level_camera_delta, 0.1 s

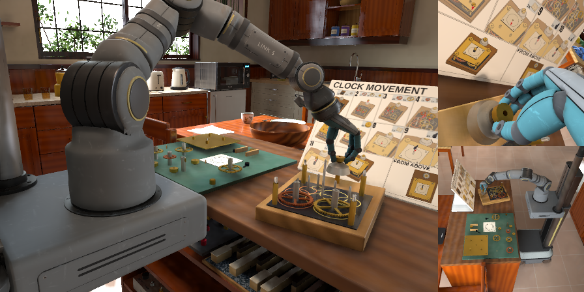R 295 225 742, -2 100 1, 100 2 0, 16, tips 12 25 104, 20 54 106, 6 52 105. Base. Camera 323, 0 26 97, 100 -1 0

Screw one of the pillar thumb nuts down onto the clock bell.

R500497504498555498485t503517495i498490497m500493497 B500500500
